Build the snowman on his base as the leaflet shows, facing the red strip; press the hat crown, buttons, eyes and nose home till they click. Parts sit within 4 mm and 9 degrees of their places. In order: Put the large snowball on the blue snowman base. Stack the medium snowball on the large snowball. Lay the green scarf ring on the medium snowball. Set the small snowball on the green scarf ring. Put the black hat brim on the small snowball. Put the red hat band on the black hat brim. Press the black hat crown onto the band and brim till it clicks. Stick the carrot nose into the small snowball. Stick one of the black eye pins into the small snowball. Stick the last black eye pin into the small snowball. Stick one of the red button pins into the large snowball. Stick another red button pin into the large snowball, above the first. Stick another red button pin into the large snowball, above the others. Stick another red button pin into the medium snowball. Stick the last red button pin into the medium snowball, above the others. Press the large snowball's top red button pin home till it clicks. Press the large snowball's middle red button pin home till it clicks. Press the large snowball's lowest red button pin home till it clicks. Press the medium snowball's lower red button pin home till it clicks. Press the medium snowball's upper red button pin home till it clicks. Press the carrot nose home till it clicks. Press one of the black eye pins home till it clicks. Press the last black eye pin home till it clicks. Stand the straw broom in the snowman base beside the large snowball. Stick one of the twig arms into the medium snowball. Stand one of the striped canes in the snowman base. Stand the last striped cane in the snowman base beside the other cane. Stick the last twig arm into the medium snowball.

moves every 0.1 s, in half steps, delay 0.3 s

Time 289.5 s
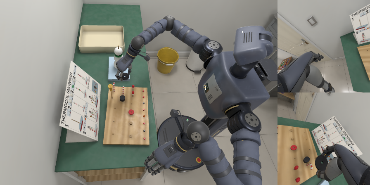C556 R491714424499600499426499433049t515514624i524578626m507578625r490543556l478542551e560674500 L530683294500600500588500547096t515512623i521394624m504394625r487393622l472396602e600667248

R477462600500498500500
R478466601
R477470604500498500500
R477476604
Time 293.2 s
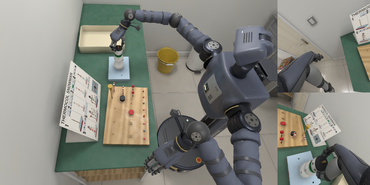C556 R478712480497600498428497431053t515511624i524579626m507579626r490543556l478542551e573675510 L530683294500600500588500547096t515512623i521394624m504394625r487393622l472396602e599667248

Rr500498506l500499504
Rt500497500r500499504l500499503
Rl501499505
Rr500500502
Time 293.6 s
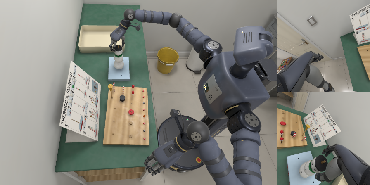C556 R478712480497600498427497431071t515504625i524589626m507589626r490541558l478540553e573675510 L530683294500600500588500547096t515512623i521394624m504394625r487393622l472396602e599667248

Rr500500502l501500504
Rr500500502l500500502
Rr500500502
Rr500500502
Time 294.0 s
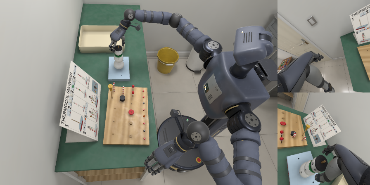C556 R478712480497600498428497431075t515502624i524591626m507592626r490540563l479539558e573675510 L530683294500600500588500547096t515512623i521394624m504394625r487393622l472396602e599667248

R500490500r500500502
R503470501
R506456487t500508500i500493500m500492500
R512454465t500502500i499500500m500499500
R518470437t500506500i499498500m500497499r500500499l500500499
R523494413t500504500i500497500m500495500r500500501l501500500
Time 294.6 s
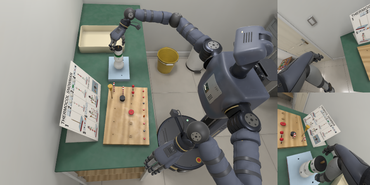C556 R478710480497600498428497431075t515502624i524591626m507592626r490540566l479539559e573674510 L530683294500600500588500547096t515512623i521394624m504394625r487393622l472396602e599667248

R527516401499502498500i500497500m500495500r500500501e499498498
R528528398t500504500i500497500m500495500l500500501e495500498
R526534399500502500500i500496500e487504494
R526538399e480506488
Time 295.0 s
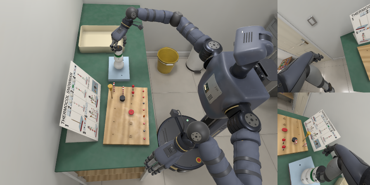C556 R482704468497600499427497431064t515508625i523588626m507587625r490540566l479539559e573673510 L530683294500600500588500547096t515512623i521394624m504394625r487393622l472396602e599667248

R525538402499502498500i500497500r500500499e474504484
R526542403499502498500t500504500i500499500m500497500l500500499
R526544403499502498500t500499500i500501500m500499500
R524546404500502500500t500499500i500499500
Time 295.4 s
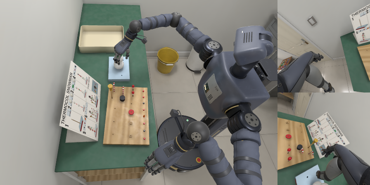C556 R488711447498600499426498432056t515512625i523583626m507582625r490540567l478539560e570673509 L530684294500600500588500547096t515512623i521394624m504394625r487393622l472396602e600667248

R522548405500502500500m500501500l501500500
R525550406501502497500
R526552408e451514453
R524554409500502500500
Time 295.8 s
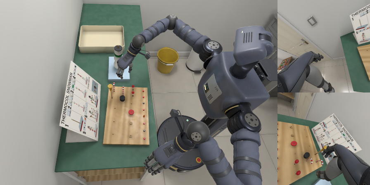C556 R493720426499600499425498434054t515513625i523582626m507580625r490540566l478539559e563675504 L530683294500600500588500547096t515512623i521394624m504394625r487393622l472396602e599667248

R523554411500504500500
R523560413
R521564418
R519568424
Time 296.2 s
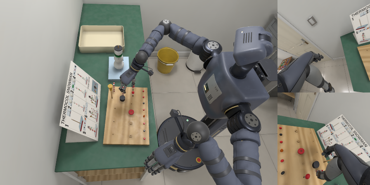C556 R498731406500600500424500435054t515512625i523581626m507581625r490540566l479539559e553679494 L530684294500600500588500547096t515512623i521394624m504394625r487393622l472396602e599668248

R516564442
R510552466
R507532484
R502514495
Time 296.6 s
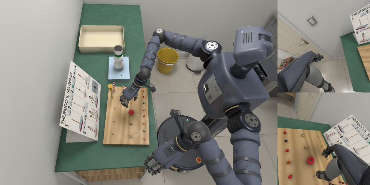C556 R503745388500600500424500436054t515512625i523581626m507581625r490540566l479539559e545688481 L530683294500600500588500547096t515512623i521394624m504394625r487393622l472396602e599668248

hold
hold
hold
hold
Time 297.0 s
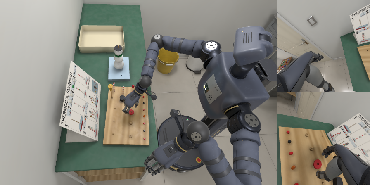C556 R504752383500600500424500436054t515512625i523581626m507581625r490540566l479539559e544693477 L530683294500600500588500547096t515512623i521394624m504394625r487393622l472396602e599668248

R500514500500502500500e499500496
R502530499
R502534499
R502530499
R500522500
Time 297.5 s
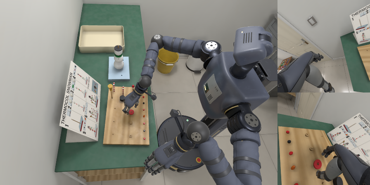C556 R504753383500600500423500436054t515512625i523581626m507581625r490540566l479539559e544693477 L530683294500600500588500547096t515512623i521394624m504394625r487393622l472396602e599668248

R500518500
hold
hold
R500500500
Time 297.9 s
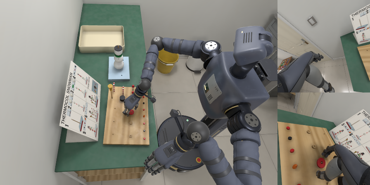C556 R504760383500600500423500436054t515512625i523581626m507581625r490540566l479539559e544696476 L530684294500600500588500547096t515512623i521394624m504394625r487393622l472396602e599668248

Rt500505500i500495500m500495500
hold
Rt500505500i500495500m500495500
Rt500504500i500494500m500495500
Rt500504500i500494500m500495500
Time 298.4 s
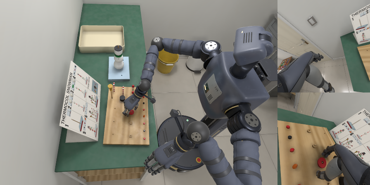C556 R504761383500600500423500436052t515513625i523580626m507580625r490540566l479539559e544697476 L530683294500600500588500547096t515512623i521394624m504394625r487393622l472396602e599668248

Rt500504500i500494500m500495500
Rt500504500i500494500m500495500
Rt500505500i500494500m500495500
Rt500505500i500499500m500499500
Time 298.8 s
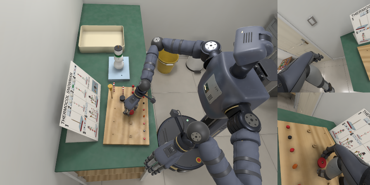C556 R504761383500600500423500436039t515519625i523572626m506573625r490540566l479539559e544697476 L530683294500600500588500547096t515512623i521394624m504394625r487393622l472396602e599668248

Rt500502499i500497499m500499499
Rt500507498i500495498m500497498r500500499l500500499
Rt500510498i499492498m500494498r500500497l500500497
Rt501510498
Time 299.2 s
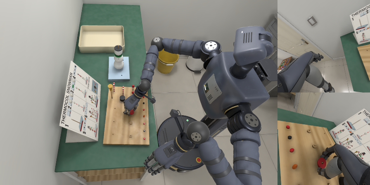C556 R504761383500600500423500436032t515522625i524569626m507569626r490540566l479539559e544697476 L530684294500600500588500547096t515512623i521394624m504394625r487393622l472396602e599668248

Rr500500497l501500497
Rr500500497l501501498
Rl501501498
Rr500500497l500500498
